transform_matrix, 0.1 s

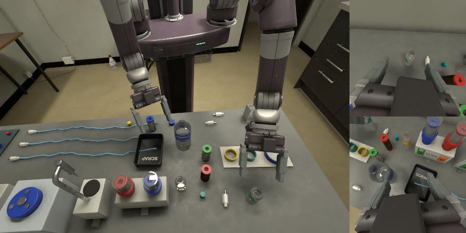R 422 -170 152, 59 15 -79, 34 -94 8, 94. L 653 112 101, 70 -26 -66, -35 -94 0, 94. Base. Camera 793 -141 596, -66 7 -75, 19 98 -7
right matrix: 0.732 0.340 0.590 0.422 0.314 -0.937 0.151 -0.170 0.605 0.075 -0.793 0.152; gripper: 0.094
left matrix: 0.622 -0.349 0.701 0.653 -0.231 -0.937 -0.261 0.112 0.748 0.001 -0.663 0.101; gripper: 0.094
base: 0.000 0.000 0.000

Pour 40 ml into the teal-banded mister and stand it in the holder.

right matrix: 0.606 0.435 0.666 0.411 0.319 -0.900 0.298 -0.129 0.729 0.032 -0.684 0.143
left matrix: 0.622 -0.349 0.701 0.652 -0.231 -0.937 -0.262 0.112 0.749 0.001 -0.663 0.101
